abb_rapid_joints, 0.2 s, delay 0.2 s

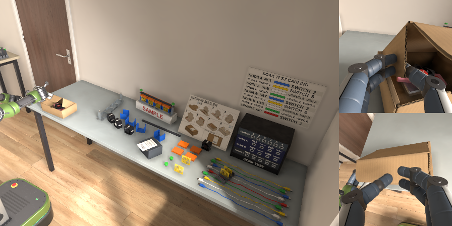R joints -6 -16 106 69 -59 52, 498 -58 208, 71 31 -64, 16 -95 -28, 8, tips 0 -13 145, 12 12 146, -12 12 146. L joints 4 5 45 106 -69 -35, 574 98 101, 93 -34 -11, -33 -94 8, 0, tips 0 10 146, 12 -6 145, -12 -6 146. Torso joints 797. Base. Camera -553 -1536 1143, 77 35 -54, 46 -89 7
T_ROB_R: MoveAbsJ [-5.7,-16.5,106.4,69.2,-58.5,52.2], vmax, fine, tool0;
T_ROB_R: g_MoveTo 8.2;
T_ROB_R: Set_thumb [0.0,-13.4,145.1];
T_ROB_R: Set_index [11.5,11.9,145.8];
T_ROB_R: Set_middle [-11.5,12.1,146.0];
T_ROB_L: MoveAbsJ [3.8,5.1,44.9,106.2,-69.1,-34.9], vmax, fine, tool0;
T_ROB_L: g_MoveTo 0.0;
T_ROB_L: Set_thumb [0.0,9.6,145.5];
T_ROB_L: Set_index [11.5,-5.7,145.1];
T_ROB_L: Set_middle [-11.5,-5.7,146.0];
Set_torso [796.6];
Set_base [0.0,0.0,0.0];

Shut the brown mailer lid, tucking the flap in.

T_ROB_R: MoveAbsJ [-10.4,10.7,86.9,55.5,-68.6,93.5], vmax, fine, tool0;
T_ROB_R: g_MoveTo 10.5;
T_ROB_R: Set_thumb [0.0,-14.6,145.8];
T_ROB_R: Set_index [11.5,13.1,146.3];
T_ROB_R: Set_middle [-11.5,13.3,146.5];
T_ROB_L: MoveAbsJ [3.9,5.1,44.8,106.1,-69.4,-34.9], vmax, fine, tool0;
T_ROB_L: Set_thumb [0.0,-11.4,133.6];
T_ROB_L: Set_index [11.5,1.4,142.1];
T_ROB_L: Set_middle [-11.5,7.7,140.6];
Set_base [0.0,0.1,0.0];
